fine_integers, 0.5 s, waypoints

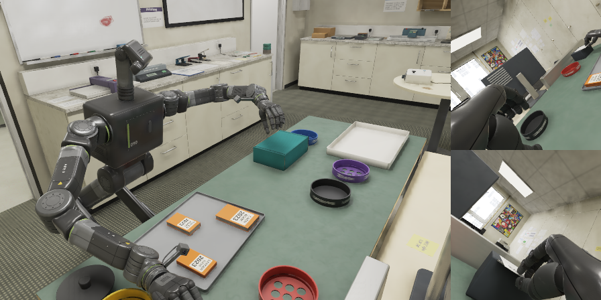R 784 -490 80, 82 -21 -53, 51 -14 85, 2, tips 15 36 125, 21 54 126, 4 54 126, -13 52 122, -28 53 109. L 563 287 184, 44 -37 -82, -62 53 -57, 60, tips 15 -10 124, 21 -84 125, 4 -84 125, -13 -85 121, -28 -86 109. Base. Camera 1045 -788 654, -50 75 -43, 84 54 -3
78392,-48998,8002,17639,13594,7582,232,1498,3622,12527,2084,5356,12614,393,5351,12591,-1263,5165,12214,-2805,5348,10912,56301,28722,18378,-11593,25236,-7951,5964,1490,-968,12434,2138,-8441,12543,380,-8423,12519,-1288,-8458,12147,-2794,-8637,10933,0,0,0

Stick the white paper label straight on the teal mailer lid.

76787,-48627,9876,17652,13602,7578,0,1795,5873,11633,1939,3919,11979,477,4665,12188,-1215,4565,11951,-2710,4992,10916,56338,28672,18371,-11591,25242,-7929,5987,1506,-984,12434,2136,-8461,12543,379,-8462,12515,-1287,-8476,12148,-2786,-8635,10934,31,-8,1
